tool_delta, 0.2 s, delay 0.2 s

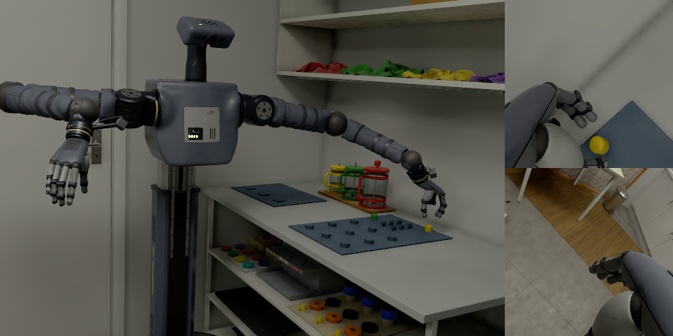R -413 325 1251, 0 100 0, -4 0 -100, 96, tips 15 -12 123, 21 106 124, 4 106 125, -13 107 122, -28 104 102. L 681 485 1856, 0 100 0, -95 -1 -32, 42, tips 15 -19 125, 24 -75 125, 6 -76 125, -10 -40 66, -21 -39 59. Base. Camera 565, 1 19 98, 100 -5 0

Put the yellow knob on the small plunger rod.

R500500500 L480487515500499482501t500500500m500499500r500500500l501500500 B500500500
